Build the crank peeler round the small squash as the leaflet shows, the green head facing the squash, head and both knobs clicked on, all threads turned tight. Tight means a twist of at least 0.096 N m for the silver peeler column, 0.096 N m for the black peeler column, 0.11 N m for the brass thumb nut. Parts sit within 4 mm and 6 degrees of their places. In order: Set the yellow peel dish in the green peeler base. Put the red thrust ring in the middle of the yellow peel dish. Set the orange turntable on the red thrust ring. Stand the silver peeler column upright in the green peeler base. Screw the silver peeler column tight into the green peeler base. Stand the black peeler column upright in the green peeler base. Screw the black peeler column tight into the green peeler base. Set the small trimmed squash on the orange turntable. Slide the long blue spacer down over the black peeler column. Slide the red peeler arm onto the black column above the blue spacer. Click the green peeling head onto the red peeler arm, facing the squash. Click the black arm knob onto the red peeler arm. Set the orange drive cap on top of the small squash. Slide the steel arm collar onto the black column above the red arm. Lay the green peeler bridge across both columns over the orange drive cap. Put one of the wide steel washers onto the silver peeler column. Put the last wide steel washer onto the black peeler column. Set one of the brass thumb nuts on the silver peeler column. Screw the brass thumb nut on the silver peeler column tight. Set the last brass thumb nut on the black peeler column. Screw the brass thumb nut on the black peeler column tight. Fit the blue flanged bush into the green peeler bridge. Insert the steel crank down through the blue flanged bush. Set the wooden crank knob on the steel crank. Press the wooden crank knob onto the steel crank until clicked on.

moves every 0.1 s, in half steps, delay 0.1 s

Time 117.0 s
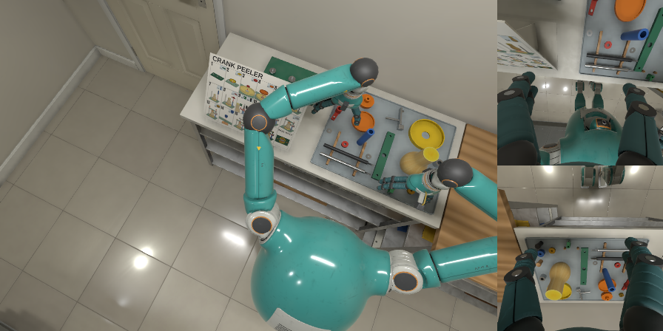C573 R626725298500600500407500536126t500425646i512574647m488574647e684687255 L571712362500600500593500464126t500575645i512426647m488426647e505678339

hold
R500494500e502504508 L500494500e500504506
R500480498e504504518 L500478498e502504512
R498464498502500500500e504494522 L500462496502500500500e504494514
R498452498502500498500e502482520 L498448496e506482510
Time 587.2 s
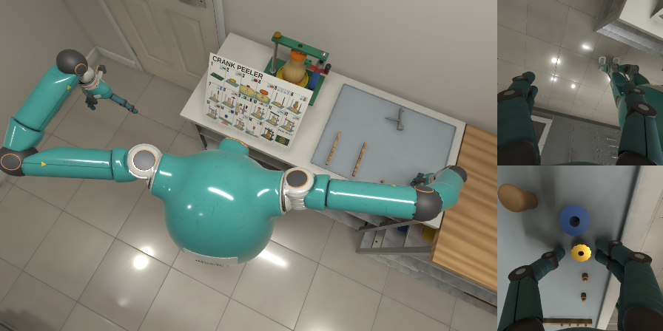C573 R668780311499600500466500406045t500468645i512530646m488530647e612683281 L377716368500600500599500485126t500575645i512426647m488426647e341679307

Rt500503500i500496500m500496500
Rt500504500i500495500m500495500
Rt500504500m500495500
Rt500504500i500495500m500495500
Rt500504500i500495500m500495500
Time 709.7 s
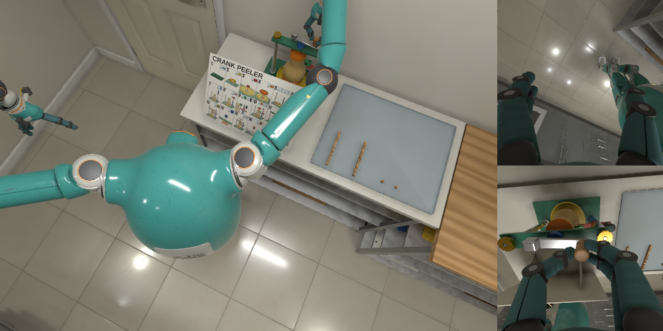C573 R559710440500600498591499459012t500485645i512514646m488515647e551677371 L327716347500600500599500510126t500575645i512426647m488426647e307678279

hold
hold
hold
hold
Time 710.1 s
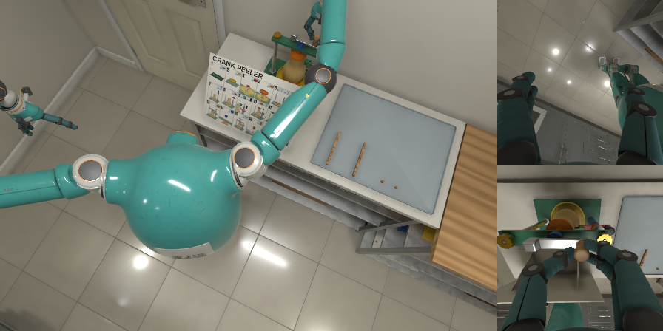C573 R560709440500600498593499463012t500485645i512514646m488515647e550677372 L327716347500600500599500510126t500575645i512426647m488426647e307678279

hold
Rt500506498i500497499m500494498
Rt500499500i500499500m500499500
Rt500499500i500502500m500502500
Rt500498500i500503500m500503500
Rt500497500i500504500m500504500
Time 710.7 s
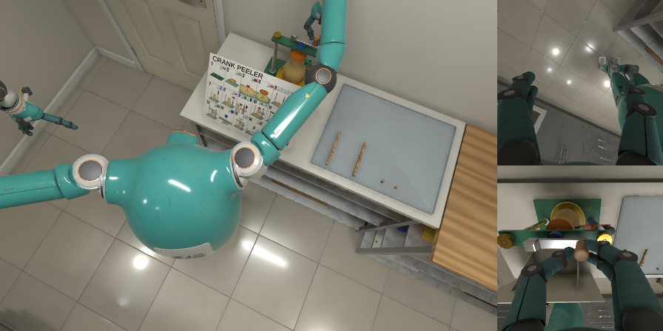C573 R560709440500600498593499463015t500483646i512514646m488516648e550677372 L327716347500600500599500510126t500575645i512426647m488426647e307678279

Rt500492500i500508500m500509499
Rt500485500i500516500m500515499
Rt500484499i500517500m500516499
Rt500489500
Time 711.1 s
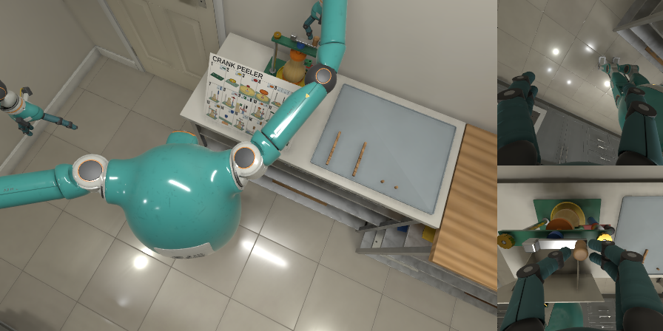C573 R560710440500600498593499463031t500475646i512522646m488524647e550677372 L327716347500600500599500510126t500575645i512426647m488426647e307678279

hold
Rt500498500m500502500
hold
hold
hold
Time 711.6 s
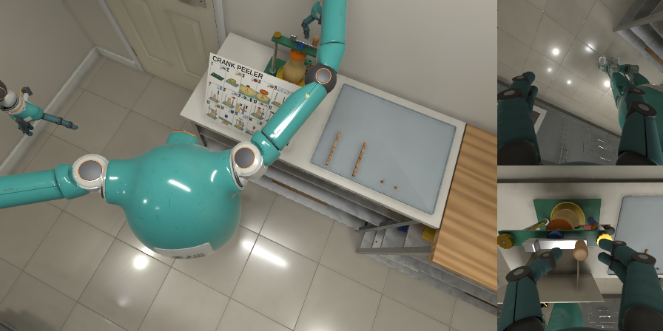C573 R560710440500600498593499463054t500464645i512535646m488535647e550677372 L327716347500600500599500510126t500575645i512426647m488426647e307678279

R500488500
R500464500
R500450500498494498500
R500454496496486492500e466466510
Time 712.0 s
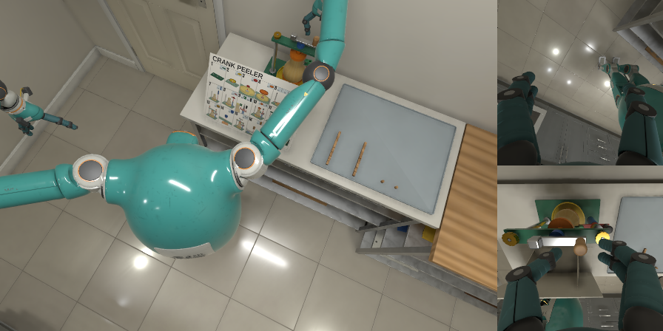C573 R560703440500600497593499464054t500464645i512535646m488535647e546674374 L327716347500600500599500510126t500575645i512426647m488426647e307678279

R500470494496478486500e486472498
R502484492496472482500
R502494492496470480500
R500496490498468480500e522488474
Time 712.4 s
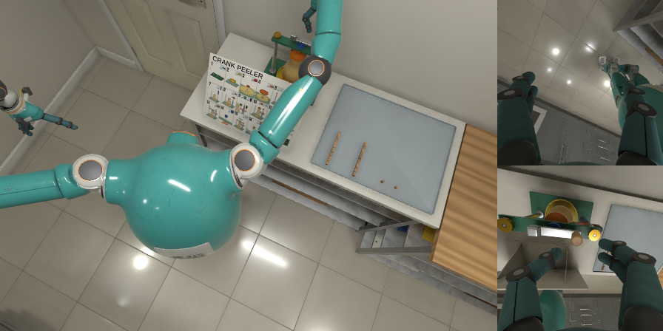C573 R560699439512599495597488481054t500464645i512535646m488535647e544670374 L327716347500600500599500510126t500575645i512426647m488426647e307679279

R500504488498468480500
R502510488498470480500
R502516488500470480500
R502518488502468480500
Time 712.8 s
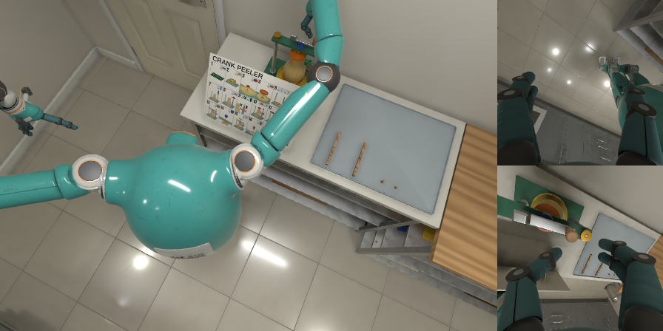C573 R561700436528596499596472504054t500464645i512535646m488535647e550669368 L327716347500600500599500510126t500575645i512426647m488426647e307678279

R502518488504470480500
R500512492504470480500
R500508494504470480500
R498506496506468482500
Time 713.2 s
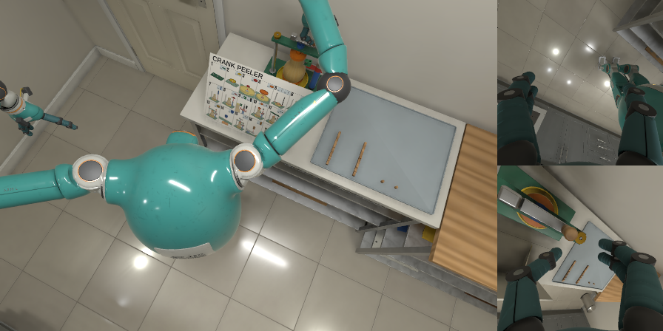C573 R561702435542590510587457525054t500464645i512535646m488535647e557670361 L327716347500600500599500510126t500575645i512426647m488426647e307678279

R500506496508468482500
R500506494508470482500
R500508494510470484500
R500508494510470484500
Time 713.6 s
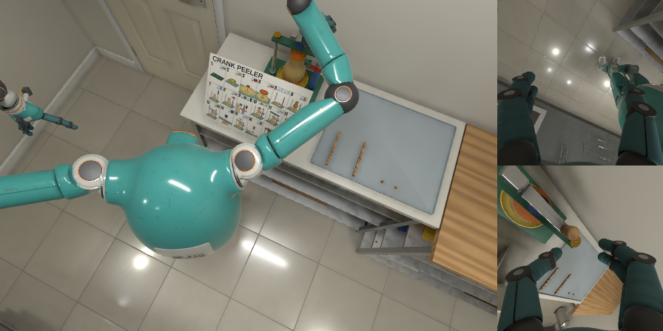C573 R561704434550582528570443543054t500464645i512535646m488535647e564672352 L327716347500600500599500510126t500575645i512426647m488426647e307678279

R502508494512468484500
R502508496512468486500
R502508494514470486500
R502508494516470486500
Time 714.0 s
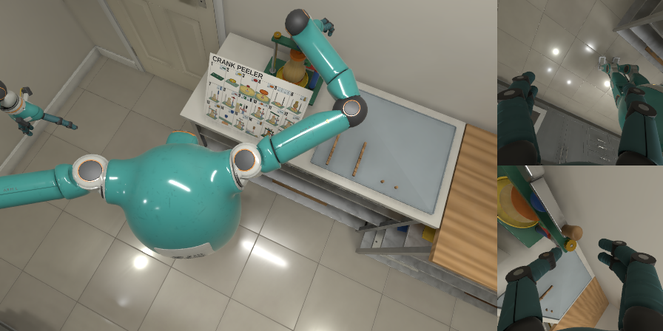C573 R562705433551574545554433551054t500464645i512535646m488535647e568674344 L327716347500600500599500510126t500575645i512426647m488426647e307678279

R502508494516468486500
R502508494516468488500
R502510496516470490500
R504510496516470490500
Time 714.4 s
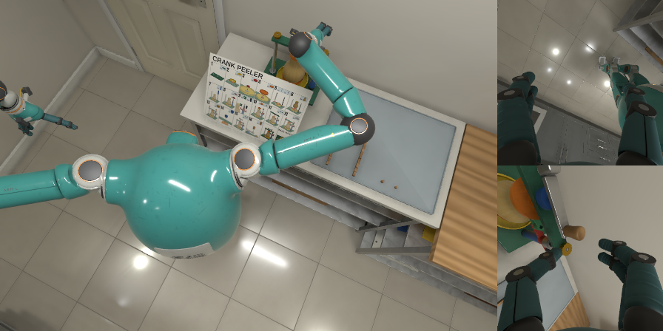C573 R562707433545562564534422552054t500464645i512535646m488535647e573677332 L327716347500600500599500510126t500575645i512426647m488426647e307678279

R504510494518468492500
R504510494520468494500
R504510496520470494500
R504508496520470494500
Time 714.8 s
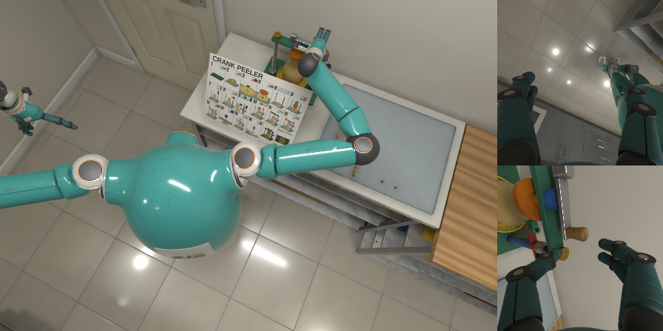C573 R562709432531550581517413547054t500464645i512535646m488535647e575679318 L327716347500600500599500510126t500575645i512426647m488426647e307678279

R504510496520468496500e502516444
R504510496520468496500
R504508498522468498500
R504510498520468500500e500520466
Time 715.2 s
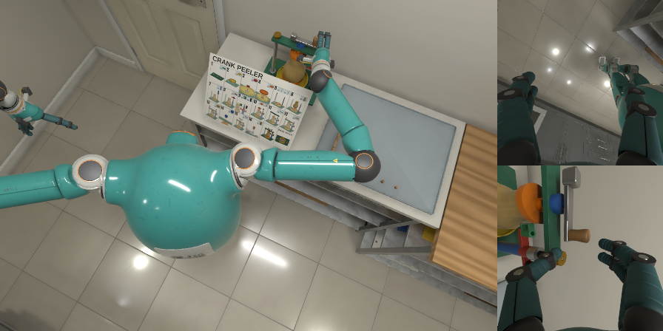C573 R563710431512536593504407536054t500464645i512535646m488535647e576682306 L327716347500600500599500510126t500575645i512426647m488426647e307678279

R504510496520468500500e500526474
R504510496520470502500e502530482
R502510496518472502500
R502506498516476502500
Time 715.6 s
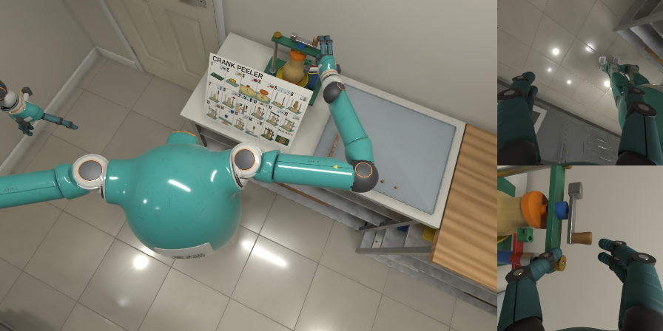C573 R563712430490522597498402522054t500464645i512535646m488535647e576687301 L327716347500600500599500510126t500575645i512426647m488426647e307678279

R502508500512482502500
R502504500508486502500e500500506
R502502500506492502500
R500502500504496502500e500492504
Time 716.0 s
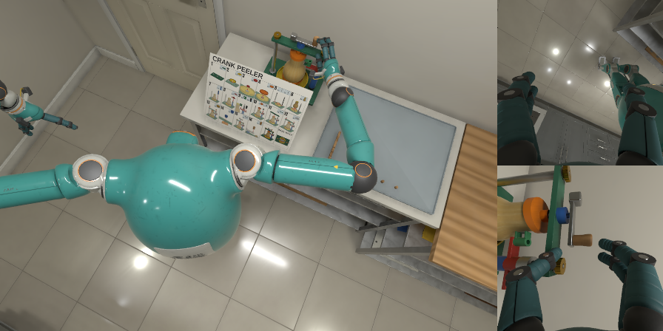C573 R563714430477514596497401514054t500464645i512535646m488535647e576690300 L327716347500600499599500510126t500575645i512426647m488426647e307678279

R502498500502496500500e500490504
R500500500502496500500e500492504
R500502500e500494504
R500502500502498500500
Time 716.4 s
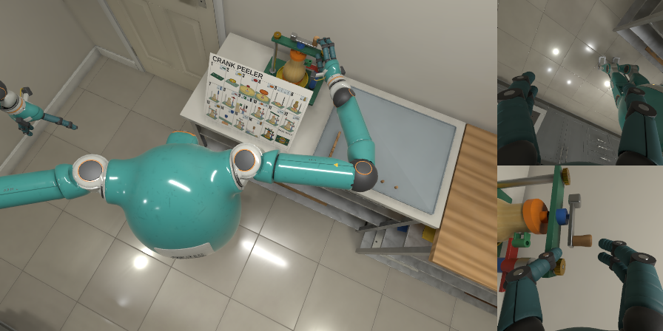C573 R563714430474511596497401511054t500464645i512535646m488535647e576688302 L327716347500600500599500510126t500575645i512426647m488426647e307678279

hold
hold
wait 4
R500500502t500502500i500499500m500499500
R498500506t500507499i500495499m500494499
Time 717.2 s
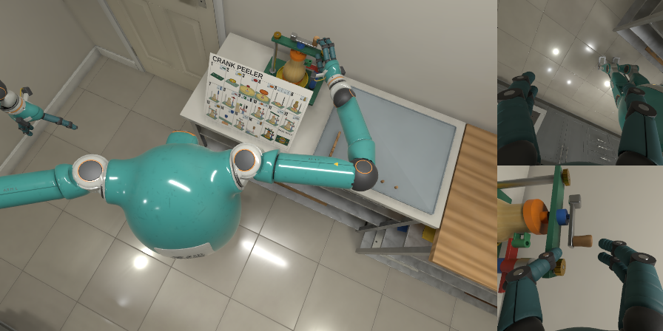C573 R563714430474511596497401510054t500464645i512535646m488535647e576688302 L327716347500600500599500510126t500575645i512426647m488426647e307678279

R496502510500498502500t500503500i500498500m500498500
R494502512t500508498i500493499m500493499
R494500510500500500500t500498501i500500501m500500501
R494500510
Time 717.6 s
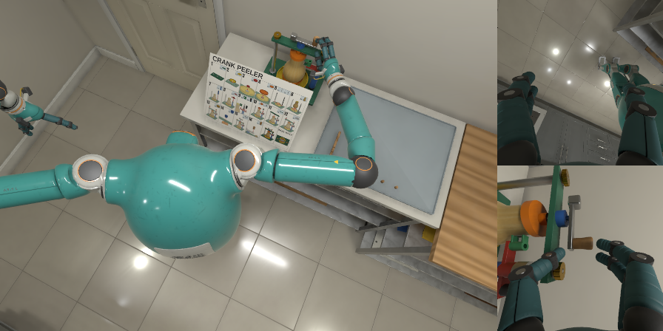C573 R562714432473511596497401510043t500470645i512530646m488530646e577688304 L327716347500600500599500510126t500575645i512426647m488426647e307678279

R494502510t500496501
R494502510i500501500m500501500
R496500510
R498500510
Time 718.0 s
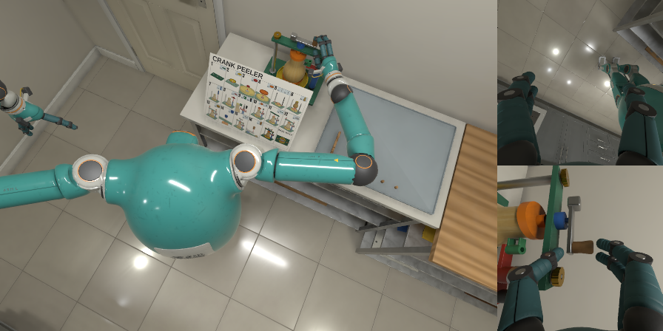C573 R561714434473511596497401510048t500467646i512532647m488532647e577689306 L327716347500600500599500510126t500575645i512426647m488426647e307678279

R498500510
R496500512
R496500512
hold
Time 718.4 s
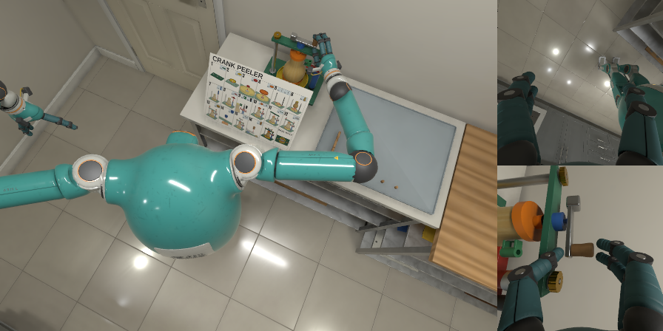C573 R560714437473511596497401510049t500467645i512532647m488532647e577689308 L327716347500600500599500510126t500575645i512426647m488426647e307678279

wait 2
Rt500505500i500495500m500495500
R502504500
Rt500505500i500495500m500495500
Rt500502500i500495500m500498500
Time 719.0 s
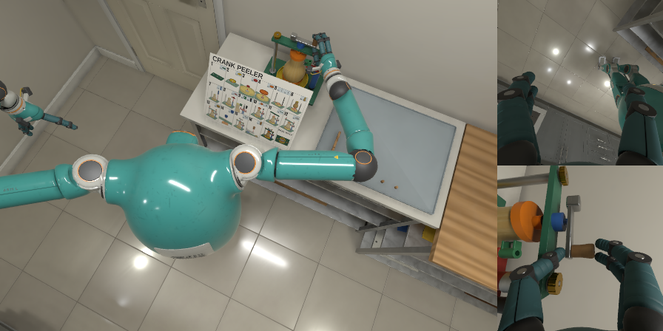C573 R560715437473511596497401511042t500470645i512529647m488529647e577689309 L327716347500600500599500510126t500575645i512426647m488426647e307678279

Rt500506499i500495499m500495499
Rt500517495i500488497m500487497
Rt500527489i500480493m500479493
Rt500530487i500477492m500476492
Rt500530487i500475492m500474491
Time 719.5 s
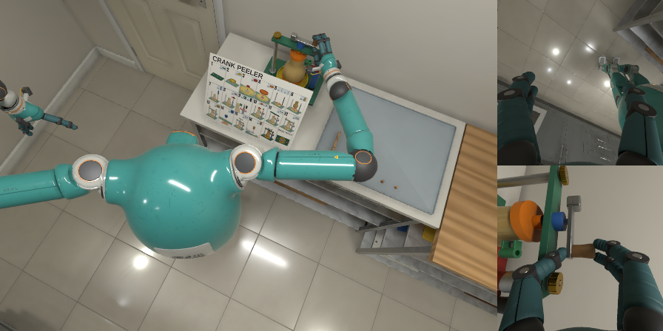C573 R560715437473511596497401510036t500474645i512527646m488527646e577689309 L327716347500600500599500510126t500575645i512426647m488426647e307678279

hold
Ri500476492
R500500500
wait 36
Rt500529488i500476491
hold
hold
hold
hold
hold
hold
hold
hold
hold
hold
hold
hold
hold
hold
hold
hold
hold
hold
hold
hold
hold
hold
hold
hold
hold
hold
hold
hold
hold
hold
hold
hold
R500500500502500500500t500523492i500480494m500480494
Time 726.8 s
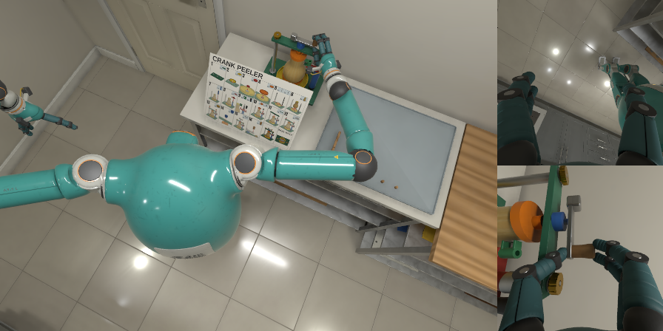C573 R560715437473511596497401510035t500474645i512526646m488526646e577690309 L327716347500600500599500510126t500575645i512426647m488426647e307678279

Rt500519494i500483495m500483495
R500502500504500500500t500516495i500486496m500486496
R498502500t500514496i500487496m500487496
R498502500502500500500t500513497i500489497m500488497
